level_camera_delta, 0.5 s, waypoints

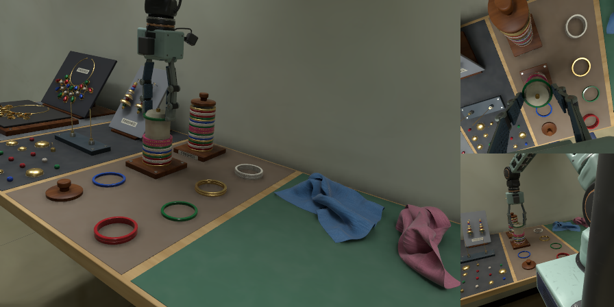R -154 204 841, 0 100 -1, 79 -1 -62, 71. Base. Camera 355, 3 34 94, 100 -9 0

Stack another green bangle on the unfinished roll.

R500545500500500500496 B500500500
